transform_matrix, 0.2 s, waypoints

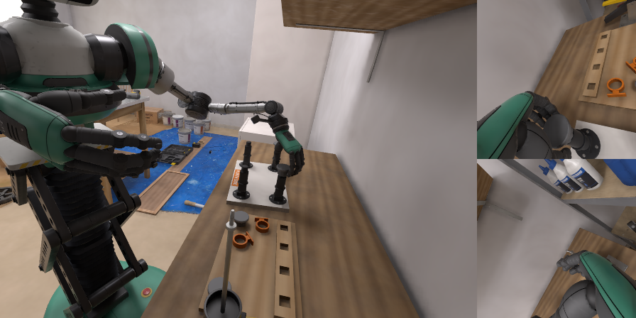R 459 -52 410, 17 99 -3, 91 -17 -39, 96, tips 15 -12 123, 21 106 124, 4 106 125, -13 107 122, -28 104 102. L 479 476 148, 0 0 -100, -96 29 0, 48, tips 15 -16 124, 21 -78 125, 4 -79 125, -13 -79 122, -28 -81 109. Base. Camera 748 -215 503, -51 75 -42, 80 59 9
right matrix: 0.385 0.907 0.168 0.459 -0.042 -0.165 0.985 -0.052 0.922 -0.387 -0.025 0.410; gripper: 0.096; thumb: 0.015 -0.012 0.123; index: 0.021 0.106 0.124; middle: 0.004 0.106 0.125; ring: -0.013 0.107 0.122; little: -0.028 0.104 0.102
left matrix: -0.291 -0.957 0.004 0.479 -0.957 0.291 0.004 0.476 -0.005 -0.003 -1.000 0.148; gripper: 0.048; thumb: 0.015 -0.016 0.124; index: 0.021 -0.078 0.125; middle: 0.004 -0.079 0.125; ring: -0.013 -0.079 0.122; little: -0.028 -0.081 0.109
base: 0.000 0.000 0.000

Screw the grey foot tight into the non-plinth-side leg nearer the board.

right matrix: 0.387 0.906 0.174 0.459 -0.034 -0.174 0.984 -0.052 0.922 -0.386 -0.036 0.410
left matrix: 0.106 -0.994 0.009 0.480 -0.994 -0.106 0.000 0.476 0.001 -0.009 -1.000 0.150; thumb: 0.015 -0.015 0.124
